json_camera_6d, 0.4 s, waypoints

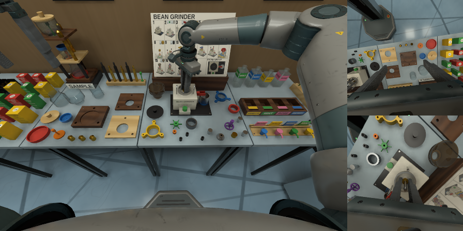R 59 -140 665, 0 61 79, -51 -68 53, 20. L -412 -152 362, 0 62 79, -100 1 -1, 128. Base. Camera 545, 0 -61 -79
{"right": {"position": [0.059, -0.140, 0.665], "rotation": [-0.862, 0.400, -0.311, -0.507, -0.682, 0.528], "gripper": 0.020}, "left": {"position": [-0.412, -0.152, 0.362], "rotation": [0.014, 0.788, -0.615, -1.000, 0.011, -0.009], "gripper": 0.128}, "base": [0.000, 0.000, 0.000]}

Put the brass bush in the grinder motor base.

{"right": {"position": [0.059, -0.141, 0.664], "rotation": [-0.862, 0.400, -0.311, -0.507, -0.682, 0.528], "gripper": 0.035}, "left": {"position": [-0.412, -0.152, 0.362], "rotation": [0.014, 0.789, -0.615, -1.000, 0.011, -0.009], "gripper": 0.128}, "base": [0.000, 0.000, 0.000]}
